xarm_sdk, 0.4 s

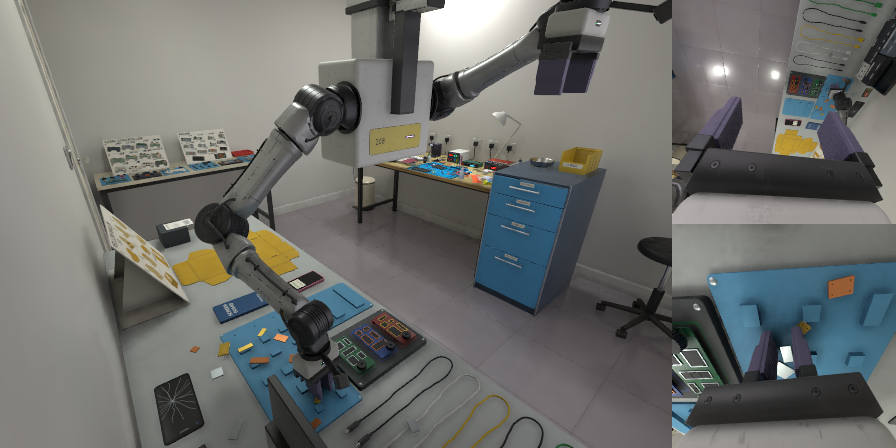R 307 -436 819, 11 2 -99, 14 -99 0, 21. L 508 -52 1435, 0 0 -100, 0 -100 0, 94. Base. Camera 752 -704 1449, -74 54 -40, 59 80 -2
right.set_servo_cartesian([306.8, -436.1, 819.1, -179.8, -6.3, 8.2])
right.set_gripper_position(188)
left.set_servo_cartesian([508.0, -52.2, 1435.2, -180.0, 0.0, 0.0])
left.set_gripper_position(850)
base.move(0.0, 0.0, 0.0)

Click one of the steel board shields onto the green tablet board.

right.set_servo_cartesian([306.9, -436.1, 818.1, -179.7, -6.3, 8.3])
right.set_gripper_position(52)
left.set_servo_cartesian([507.9, -51.9, 1434.9, -180.0, 0.1, 0.0])
